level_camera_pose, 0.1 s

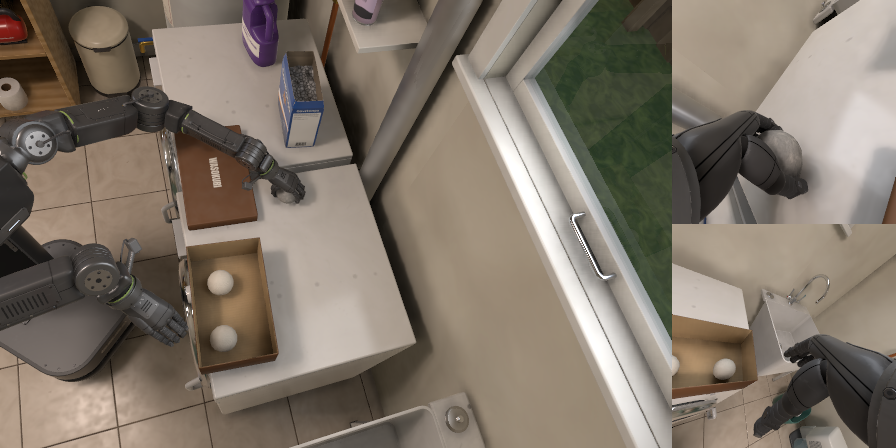R -161 1012 226, 0 100 0, 88 0 -48, 81, tips 13 -10 103, 18 89 104, 3 90 105, -11 90 102, -24 88 86. L 97 1322 675, 13 99 -3, -96 14 24, 57, tips 13 -5 105, 18 -74 105, 3 -76 105, -11 -74 102, -23 -72 92. Camera 1340, 17 90 41, 98 -19 0
R460753306500600500588500452081t500500500i500500500m500500500r500500500l500500500 L524830419513599497404514524057t500500500i500500500m500500500r500500500l500500500

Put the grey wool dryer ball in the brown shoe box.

L524830419513599497404514524039t500492500i500505500m500503500r500501500l500501500
